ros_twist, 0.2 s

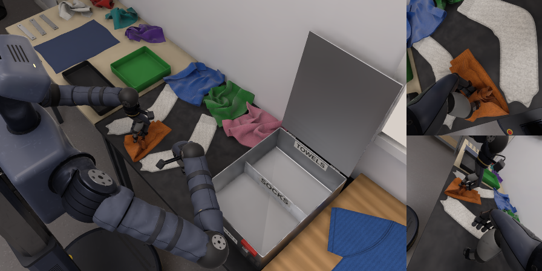R 422 -112 904, 1 0 -100, 36 93 0, 53, tips 15 13 124, 21 81 125, 4 81 125, -12 81 122, -27 82 109. L 395 134 838, -55 -9 -83, -82 -14 55, 5, tips 15 -39 123, 22 -60 126, 4 -59 126, -13 -54 122, -27 -55 109. Base. Camera -26 -738 2062, 41 46 -79, 73 -68 -1

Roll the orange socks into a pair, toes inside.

right_twist: {linear: {x: 0.000, y: 0.000, z: 0.000}, angular: {x: 0.00, y: 0.00, z: 0.00}}
right_gripper: {position: 0.053}
right_thumb: {thumb_x: 0.000, thumb_y: 0.000, thumb_z: 0.000}
right_index: {index_x: 0.000, index_y: 0.000, index_z: 0.000}
right_middle: {middle_x: 0.000, middle_y: 0.000, middle_z: 0.000}
right_ring: {ring_x: 0.000, ring_y: 0.000, ring_z: 0.000}
right_little: {little_x: 0.000, little_y: 0.000, little_z: 0.000}
left_twist: {linear: {x: -0.008, y: 0.001, z: -0.003}, angular: {x: -0.11, y: 0.61, z: 0.01}}
left_gripper: {position: 0.000}
left_thumb: {thumb_x: 0.000, thumb_y: 0.000, thumb_z: 0.000}
left_index: {index_x: 0.000, index_y: 0.000, index_z: 0.000}
left_middle: {middle_x: 0.000, middle_y: 0.000, middle_z: 0.000}
left_ring: {ring_x: 0.000, ring_y: 0.000, ring_z: 0.000}
left_little: {little_x: 0.000, little_y: 0.000, little_z: 0.000}
cmd_vel: {linear: {x: 0.000, y: 0.000}, angular: {z: 0.00}}
